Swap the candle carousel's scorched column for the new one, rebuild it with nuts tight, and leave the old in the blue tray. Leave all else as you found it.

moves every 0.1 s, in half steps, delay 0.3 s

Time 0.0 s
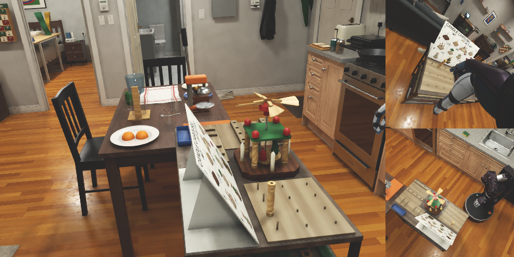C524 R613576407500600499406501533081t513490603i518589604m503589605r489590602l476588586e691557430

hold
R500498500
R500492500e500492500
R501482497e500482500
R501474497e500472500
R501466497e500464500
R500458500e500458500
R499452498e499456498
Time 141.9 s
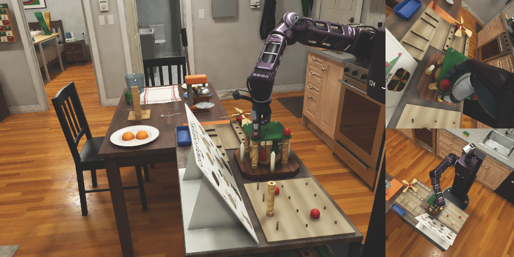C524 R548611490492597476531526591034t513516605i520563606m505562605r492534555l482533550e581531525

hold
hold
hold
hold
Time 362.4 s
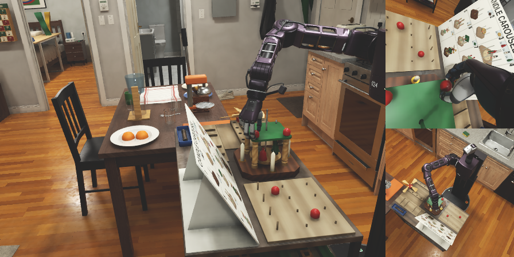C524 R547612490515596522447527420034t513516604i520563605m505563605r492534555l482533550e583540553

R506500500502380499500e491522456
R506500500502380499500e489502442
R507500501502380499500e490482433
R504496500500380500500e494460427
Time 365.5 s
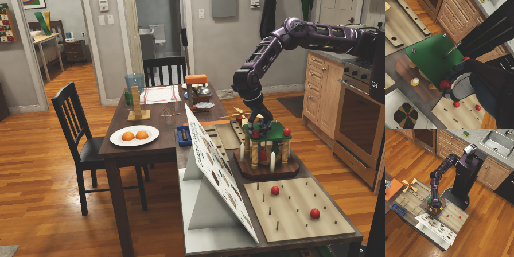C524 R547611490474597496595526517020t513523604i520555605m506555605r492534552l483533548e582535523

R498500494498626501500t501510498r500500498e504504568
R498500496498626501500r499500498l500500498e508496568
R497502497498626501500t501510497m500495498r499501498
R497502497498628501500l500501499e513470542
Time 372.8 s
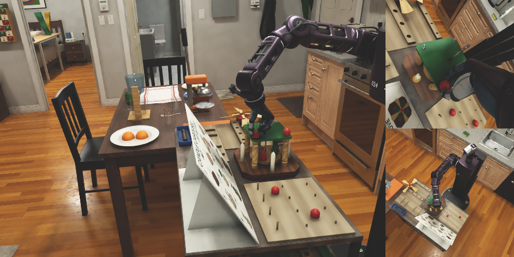C524 R547612490477597487585526546021t512521605i520555606m505554606r492534555l482533550e582534521

R501500493498618501500r500500498e491532564
R500500494498624501500e496526569
R500500494498626501500r500500498l500500498
R498500496500628500500e506500567
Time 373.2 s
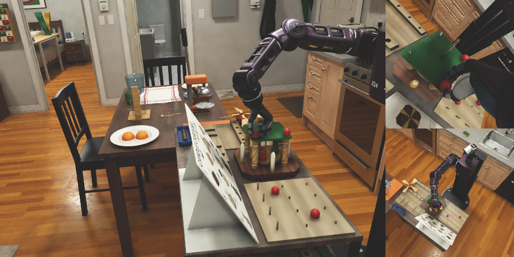C524 R547612490474596499596526507020t512523604i520555605m505555605r492534552l483533547e581537526

R498500496498628501500e509498570
R498500496499626503500r500501498l500501499
R497500499499626503500e513470542
R497500499498628501500
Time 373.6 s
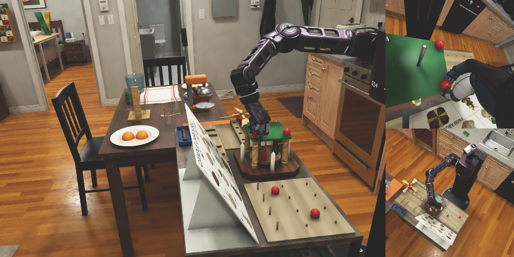C524 R547612490482597519567526431020t512522604i520555605m505555605r492533550l483533545e581540539

R500500500498624501500
R500500500500620500500t503513497r499501499l500501499e519410451
R501500502500612500500e520416432
R501498502501602502500e516444444
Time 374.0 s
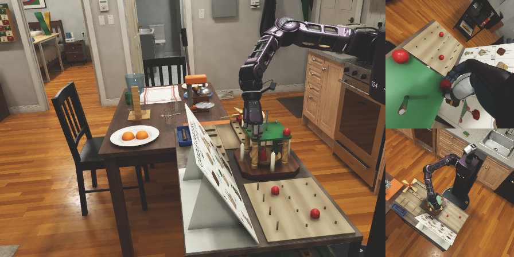C524 R546612490503596526488526404020t512522604i520554605m505554605r492534548l482534544e583535547

R503498501501592502500e510472466
R503500503500594500500e502492478
R503500503500608500500t504513497r500501499e494510491
R504500500501620502500e483538507
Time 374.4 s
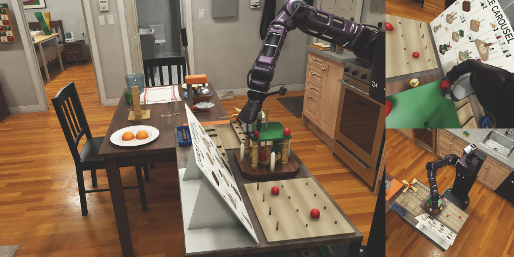C524 R546612490521596516424526441020t511522604i520554605m505555605r491535548l482535543e586520538

R504500500501628502500e476562516
R504500500501628502500e477564503
R504500500500626500500
R506500500502626499500e494516453
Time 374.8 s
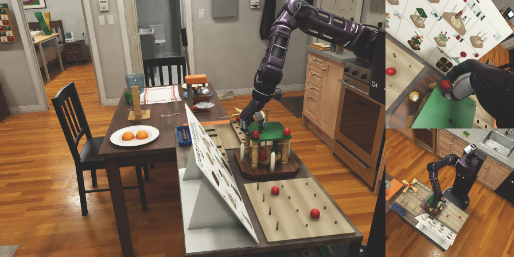C524 R547612491527596497404527507019t512523604i520554605m505555605r491536547l482535543e586522537

R506500500502626499500
R507500497502628499500t505513497e499510449
R507500497500628500500e500508452
R505500496501618502500e500510457
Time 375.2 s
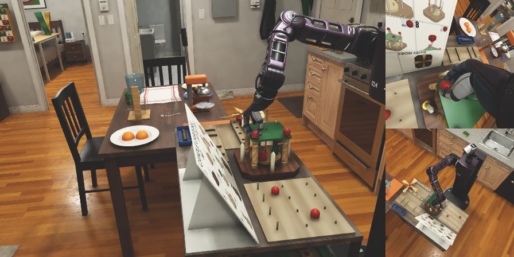C524 R547612491515596478445527579019t512523605i520554605m505554605r491536547l482535543e582530533

R507502495502598499500e509490449
R503500497500570500500e516474439
R499498498500536500500m500494498
hold
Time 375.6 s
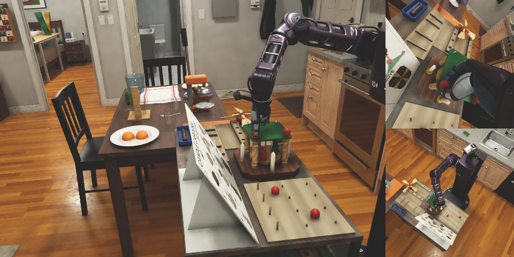C524 R547612491493596475525526593019t513523605i520554605m505554605r491536547l482535543e582532524

R500500500
hold
Rt502510497i499494498m500495498
R500500500500484500500t501504499i499498499m500498499
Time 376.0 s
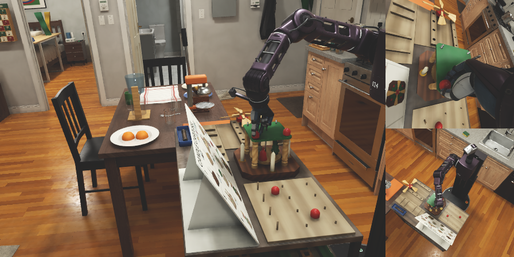C524 R547612490486597478554526580019t514523605i520555605m505554605r491536547l482535543e584529517

R498500501500466500500t500499500i500501500m500501500e497500510
R496500502502434499500t500497500i500503500m500503500e495502526
R496500502502404499500t500495500i500505500m500505500
R497500499500386500500t499493500i500507500m500508500r500498502l500499503
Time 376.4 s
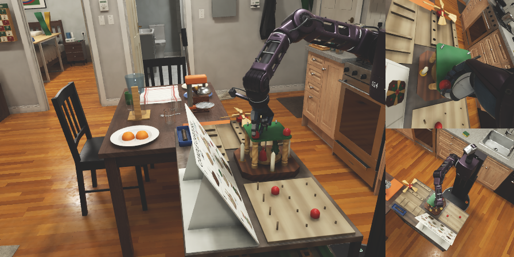C524 R548612490486597478553526581019t514523605i520555605m505554605r491536547l482535543e585528517

R498498496500380500500i500505500r500498505e497494551
R498498496500380500500t499498500m500503500r500499504l501498503e492508566
R498498496500382500500r500500503l500499504e491520575
R498500496500384500500r500500502e494526576
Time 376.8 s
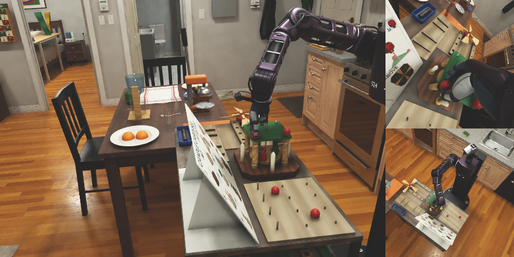C524 R547612491501597474496526596029t514518605i520560605m505559605r491535547l482535543e584527523

R498500494500384500500l500500503
R500500494500382500500r500500502
R501498493500382500500
R504498494500382500500r500500502e506510547
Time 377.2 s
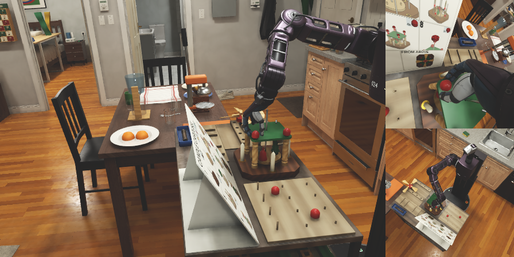C524 R547612491519596481433526569035t513516605i520563605m505563605r492534552l482533548e583530537

R504500494500382500500
R504500494500382500500
R502500495500382500500r500500501
R503500497500382500500
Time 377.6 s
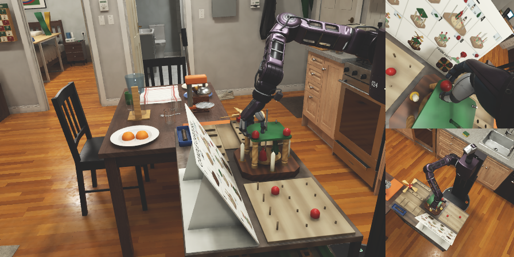C524 R547612490526596504405527487034t513516605i520563605m505563605r492534554l482533550e583533547

R505500496500382500500
R507500497500382500500e494544496
R507500497500380500500
R507498497502380499500e491532467
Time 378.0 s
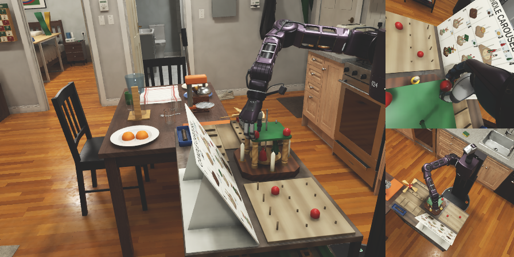C524 R547612490515596522445526420034t513516605i520563605m505563605r492534555l482533550e583540554

R506500498502380499500e490522454
R506500500500380500500
R506500500500382500500
R505500502503382501500
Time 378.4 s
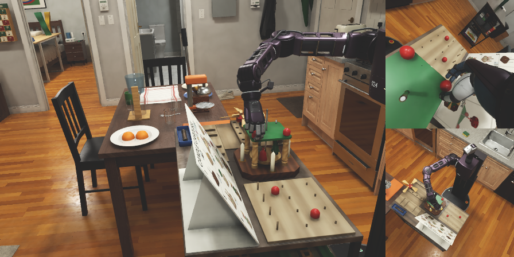C524 R547612490495597525521526406034t513516605i520563605m505563605r492534555l482533550e582548550

R503498503503380501500e498426415
R502496504503380501500e505412407
R502496504500384500500e511430416
R502498504500398500500e510458440
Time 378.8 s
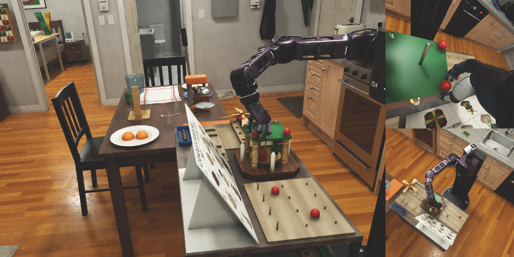C524 R547612490478597512584525453034t513516605i520563605m505563605r492534555l482533550e580550540

R502498504500420500500e508472462
R501500502502452499500
R502498499502480499500
hold
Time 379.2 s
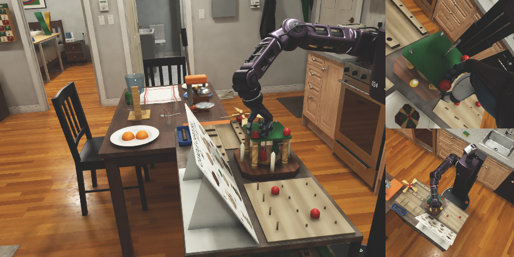C524 R547612490475596492593526527034t513516605i520563605m505563605r492534555l482533550e582535524

hold
Rt500506500i500495500m500495500
R502500499
Rt500506500i500495500m500495500
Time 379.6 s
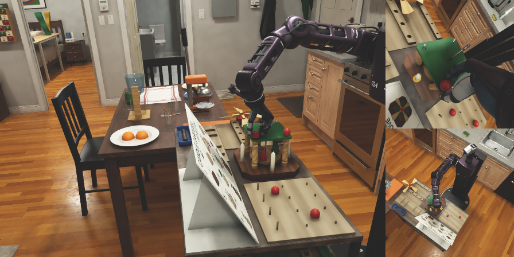C524 R547612490478597488585526546034t513516605i520563605m505563605r492534555l482533550e582534521

Rt500505500i500495500m500494500
Rt500503500i500495500m500495500
Rt500500499i500497500m500500499
Rt500506498i499498499m500498498r500500499
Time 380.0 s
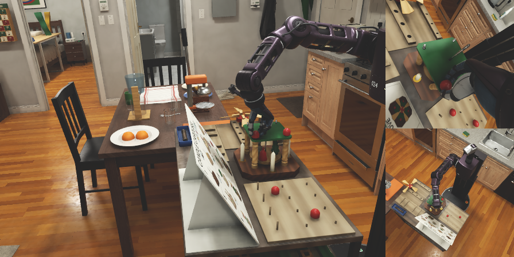C524 R547612490477597488585526546024t513521605i520558605m505558606r492534555l482533550e582534521

Rt501510498i499497499m500496498r500500497l500500498
Rt500507499i499498499m500497499l501500498
Rt501505499
R504498498500510500500r500500498l501500498
R503500497500532500500
R502500495501562502500e495518524
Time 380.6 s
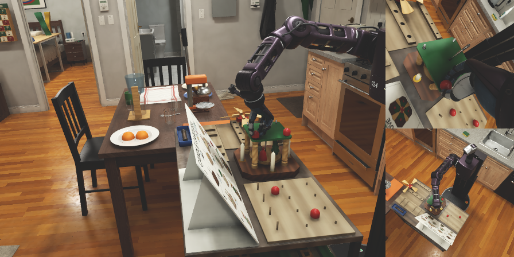C524 R547612490477597488585526546021t513523605i520556605m505556605r492534553l482533548e582534521

R502500495499592503500e489530548
R503500497498614501500t501506499i500497499r500501499l500501499e491530562
R501500497498622501500t501507499i499496499r500501498e494524565
R500500496500622500500t502507499m500498500l500501499
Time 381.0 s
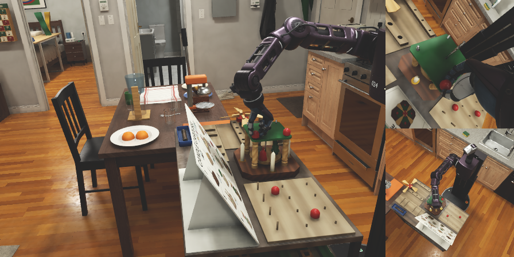C524 R547612490475597493593526527021t512523604i520556605m505555605r492534551l483533547e582536523

R500500496500622500500r500501498l500501498e502508564
R500500496498624501500t503507498e507504571
R498500496498624501500t504507498
R499500498498622501500
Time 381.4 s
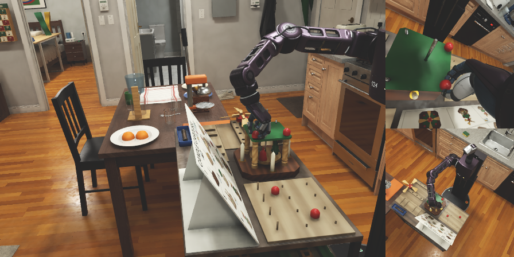C524 R547612490476596511588526460020t511523604i520556605m505555605r492535550l482534546e580540535

R499500498498620501500e513458527
R499502498499624503500
R500502500500622500500
R500500500500616500500
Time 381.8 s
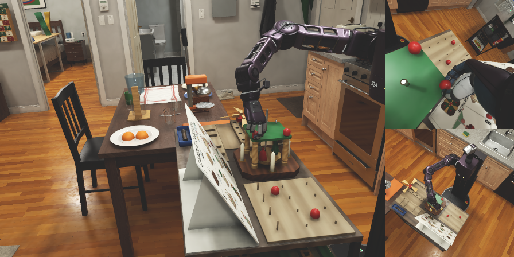C524 R547612490496596526518526405019t512524604i520556605m505555605r492535549l482535544e582538546

R501500502500604500500e517432437
R501500502501594502500e514456455
R502502504501594502500e507482474
R502502504501604502500e498504490
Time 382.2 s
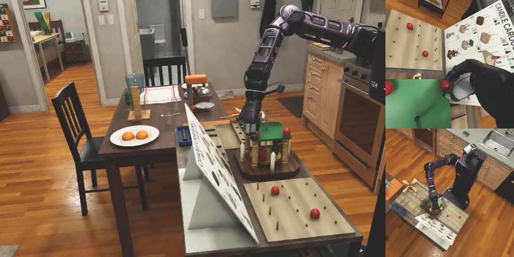C524 R546612490517596521441527424020t512523604i519555605m505555605r492535549l482535544e585524542

R503500503501614502500e487530505
R503500503501620502500m499496499e480552515
R502502506503624501500e478562509
R505502507503622501500t501505500m499493498e486536476
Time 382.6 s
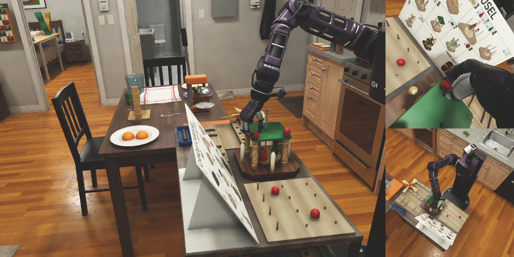C524 R547612490526596508409527469020t512524604i519555605m505556605r492535549l482535544e587519536

R506502504503612501500e493514457
R506500500503594501500t500506499i500498500m500497499
R506502500502566499500
R506502500502532499500
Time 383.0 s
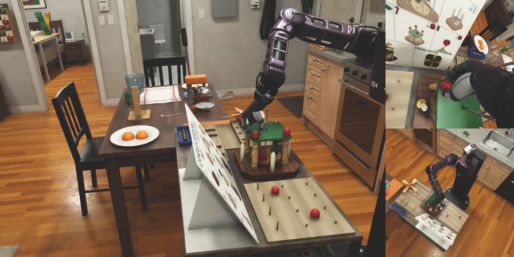C524 R547612490523596486416527547019t514524604i519555605m505556605r492535549l482535544e583529537

hold
hold
Rt502508498i500496499m500496498
R502502499500502500500t503514496i499493498m500493497
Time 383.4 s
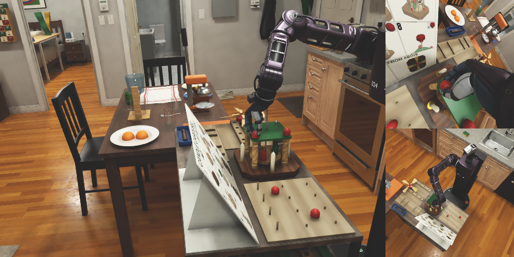C524 R547612491512596476457526586019t512524604i520555605m505555605r492535549l482535544e583530531

R504502498500520500500t503516495i499492498m500492497r500501499
R504502498502542499500t503517495i498491498m500491497l500500499
R504502498502560499500
R506502498502568499500r500500499e498510475
R506502500500574500500i499492497e502498467
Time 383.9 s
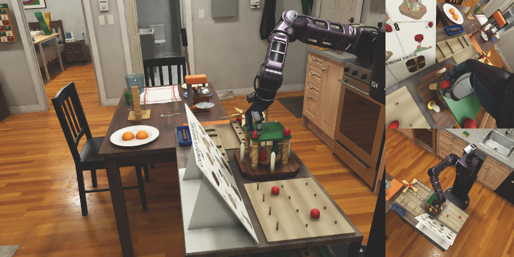C524 R547612491511596476459527587018t512524604i520555605m505555605r492535549l482535544e583530531

R507502497500574500500
R507502497500570500500t507517494
R507504497502562499500e502504473
R507504497501550497500e511484457
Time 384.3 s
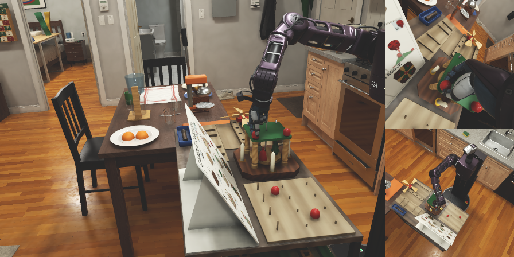C524 R547611491499596474505526596017t510525604i520553605m505555605r492536547l482535543e582531526

R505502496500538500500e515474451
R503502497500522500500t509518495i498494498
hold
hold
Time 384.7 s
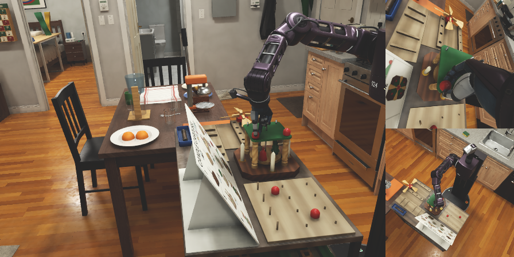C524 R547612491488597477545526586017t509524604i521553605m505555605r492536547l482535543e583531521

Rt510517495i498493498m500490496
hold
Rt506509498i499496499m500495498
Rt499500500i500499500m499500500
Rt500498500i500502500m500502500
Rt500496500i500504500m500505500
R501502497500500500500t502492500i500508500m500508500r500500501l500500501
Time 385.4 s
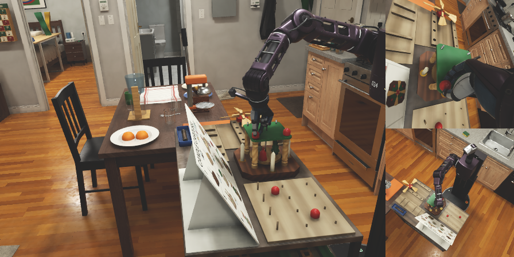C524 R547611491486597478553526581018t509524604i521554605m505555605r492536547l482535543e584529517

Rt503492500i499508500m500506500r500499504l501498502
Rt503495500i499505500m500503500r500499503l500499504
Rt502499500i499501500r500498505l500499503
R504486498r500500503
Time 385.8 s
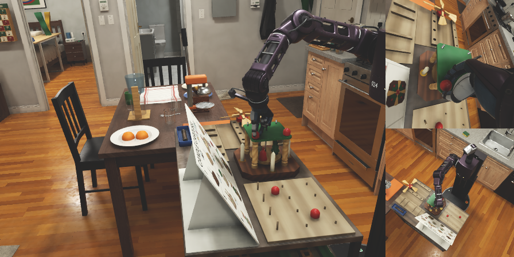C524 R547612490486597478553526581026t509520604i521558605m505560605r492536547l482535543e584529517

R504466498t501501500r499501503l500500501
R509456494499478498500r500500502l500500501e506474515
R517464484497440497500l500500501e506474519
R524478475495408498500l500500501e509470518
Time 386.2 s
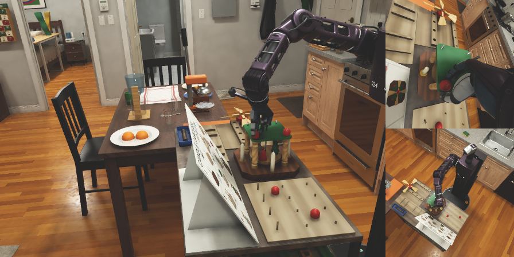C524 R547611490486597478553526581035t512516604i520562605m505563605r492534552l482533547e584528517

R530486468493390499500r500499501l500500501e510468515
R531490466492384497500l501500502e511468517
R531492464493382494500e501488530
R532492463494384496500e495500536
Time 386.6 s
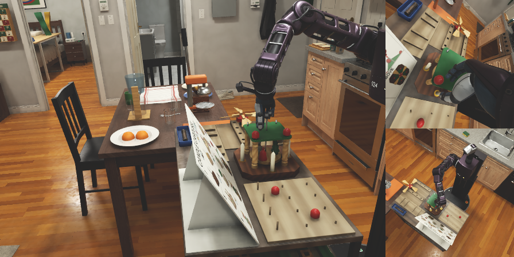C524 R551604487499596472513528595034t512516604i520562605m505563605r492534555l482533548e586523520

R532494461492384497500e489516543
R533496454492384497500e490518534
R535502443495382498500e487530521
R538508424496386500500e485540500
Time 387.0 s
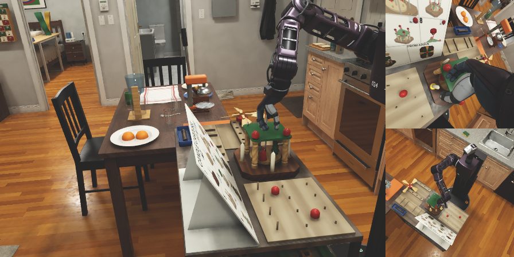C524 R557603481521594475447533578034t512516604i520562605m505563605r492533555l482533550e587519526

R540516406494388502500e486544476
R541524393494394502500e490544448
R538530387495402504500
R540532380496408506500e493574434
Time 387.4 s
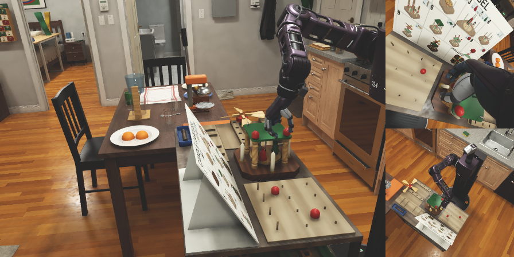C524 R564603470536593496408536514034t512516604i520562605m505563605r492533555l482533550e584525530

R540532380496410506500e495598435
R538540385494412507500e503614432
R535550395492418507500
R531570416489434509500e521624450
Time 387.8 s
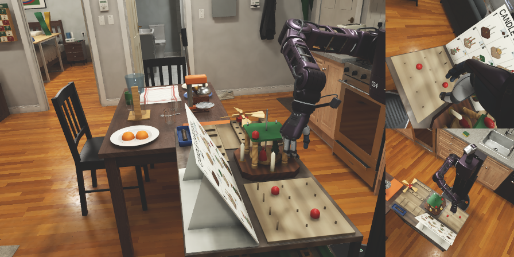C524 R571608449528594516421533449034t512516604i520562605m505563605r492533555l482533550e582536518

R520590449483460511500e521638487
R511598480480482510500e521630513
R505580496483496507500e519596520
R503552501491500504500e516560517
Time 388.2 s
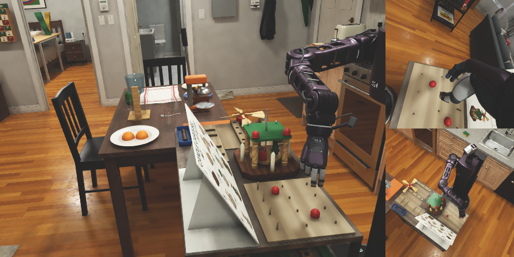C524 R578618428512597523460526412034t512516604i520562605m505563605r492533555l482533550e585557505

hold
R502508499498500501500
hold
R503500501
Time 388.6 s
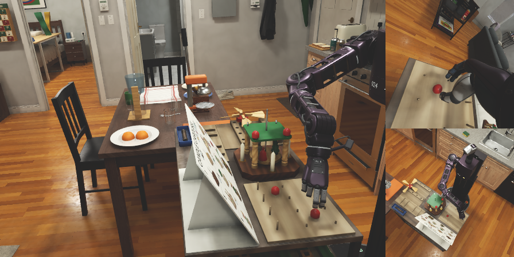C524 R578634426505599514466515407034t512516604i520562605m505563605r492533555l482533550e588578507

hold
hold
hold
hold
